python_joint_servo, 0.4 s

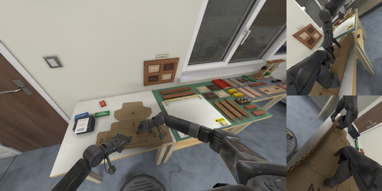R joints 38 34 -67 88 72 -46 -54, 415 -69 16, 18 1 -98, 3 100 2, 63, tips 17 -9 123, 15 95 127, 6 43 74, -10 40 66, -21 39 60. L joints -3 31 -34 118 36 -44 -15, 325 57 58, 17 -22 -96, -59 76 -28, 21, tips 16 -21 107, 17 -72 107, 6 -43 75, -10 -40 66, -21 -39 60. Torso joints 388. Base. Camera 69 -14 708, 73 -11 -67, -15 -99 0
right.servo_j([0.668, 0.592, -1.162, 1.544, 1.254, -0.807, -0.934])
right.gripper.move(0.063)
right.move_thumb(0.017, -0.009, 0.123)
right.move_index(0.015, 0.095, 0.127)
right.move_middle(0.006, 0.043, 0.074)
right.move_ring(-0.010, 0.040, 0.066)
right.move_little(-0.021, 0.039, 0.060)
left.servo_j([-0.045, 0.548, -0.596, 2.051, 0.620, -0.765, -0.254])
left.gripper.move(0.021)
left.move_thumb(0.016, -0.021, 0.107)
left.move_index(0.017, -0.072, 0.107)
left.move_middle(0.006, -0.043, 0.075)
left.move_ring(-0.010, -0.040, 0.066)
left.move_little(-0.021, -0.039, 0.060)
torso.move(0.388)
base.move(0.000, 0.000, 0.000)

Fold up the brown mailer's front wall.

right.servo_j([0.658, 0.577, -1.174, 1.509, 1.247, -0.800, -0.948])
right.gripper.move(0.048)
right.move_thumb(0.018, -0.006, 0.123)
right.move_index(0.017, 0.097, 0.126)
right.move_ring(-0.010, 0.040, 0.067)
left.servo_j([-0.117, 0.633, -0.582, 2.062, 0.684, -0.622, -0.299])
left.move_thumb(0.016, -0.022, 0.107)
left.move_index(0.017, -0.072, 0.108)
left.move_ring(-0.009, -0.040, 0.066)
left.move_little(-0.021, -0.039, 0.059)
